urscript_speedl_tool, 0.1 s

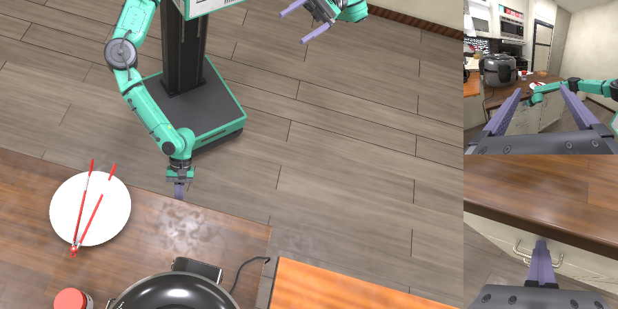R -16 1207 382, 0 71 -71, -100 0 0, 0. L 268 774 765, -77 7 -63, -63 -20 75, 80. Camera 1912, 12 89 43, 99 -13 0

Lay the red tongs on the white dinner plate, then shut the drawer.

speedl(in_tool([-0.024, -0.017, -0.051, 0.00, 0.00, 0.00]), a=5) # right
rq_move(255) # right
speedl(in_tool([0.000, 0.000, 0.000, 0.00, 0.00, 0.00]), a=5) # left
rq_move(0) # left
